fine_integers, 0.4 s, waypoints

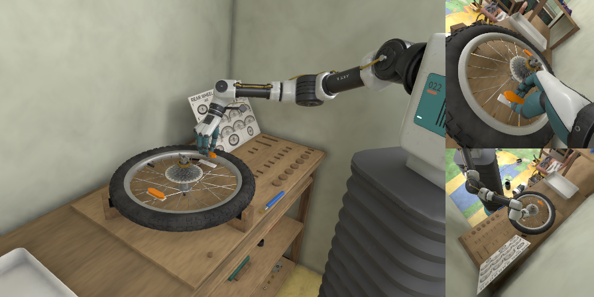R 399 -575 930, 1 1 -100, 77 63 1, 16, tips 17 30 124, 23 61 126, 6 61 125, -10 43 55, -22 42 51. Base. Camera 647 453 1477, -25 -86 -45, -96 26 4
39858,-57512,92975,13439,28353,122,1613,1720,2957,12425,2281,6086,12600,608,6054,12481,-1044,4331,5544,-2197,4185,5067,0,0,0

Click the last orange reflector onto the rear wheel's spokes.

39761,-57465,93073,13440,28353,116,134,1983,5490,11508,2067,4459,12000,585,4990,11993,-1068,4366,5521,-2152,4180,5065,0,2,-6
